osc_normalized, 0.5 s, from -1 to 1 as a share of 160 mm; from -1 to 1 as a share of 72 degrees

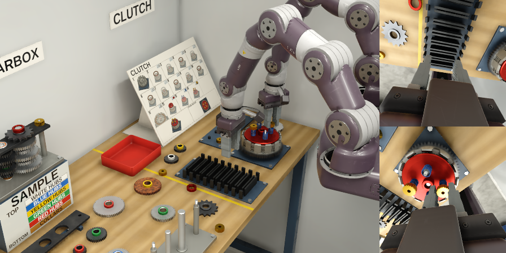R 368 -233 118, 0 0 -100, -65 -76 0, 24. L 427 14 135, -1 0 -100, -14 -99 0, 45. Base. Camera -35 1343 1019, 36 -79 -50, -91 -41 0

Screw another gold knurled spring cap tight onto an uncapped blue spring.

[0.000, 0.001, -0.002, 0.000, 0.001, -0.823, 1.00, 0.000, 0.000, 0.000, 0.000, 0.000, 0.000, 0.04, 0.000, 0.000, 0.000]
